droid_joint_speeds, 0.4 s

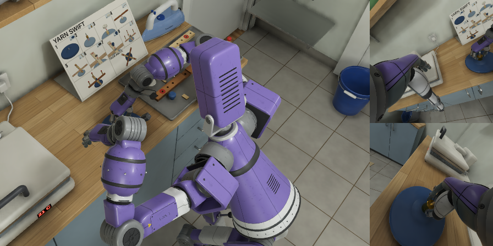R joints 128 35 -97 102 94 -49 -1, 517 8 66, 0 -1 -100, 38 93 0, 21, tips 14 28 124, 24 64 125, 5 64 125, -10 40 61. L joints 153 72 -62 121 100 -110 50, 375 280 336, 0 0 -100, -100 0 0, 96, tips 15 12 123, 21 -106 124, 4 -106 125, -13 -107 122. Torso joints 345. Base. Camera -130 843 1465, 25 -55 -80, -86 -50 8

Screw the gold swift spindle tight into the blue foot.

[0.03, -0.16, -0.04, 0.42, -1.29, -0.68, 2.54, 0.93, 0.000, 0.000, 0.000, 0.000, 0.000, 0.000, 0.000, 0.000, 0.000, 0.000, 0.003, -0.009, -0.03, 0.02, -0.01, 0.03, -0.01, 0.03, 0.00, 0.00, 0.000, 0.000, 0.000, 0.000, 0.000, 0.000, 0.000, 0.000, 0.000, 0.000, 0.000, 0.000, 0.011, 0.000, 0.000, 0.000]
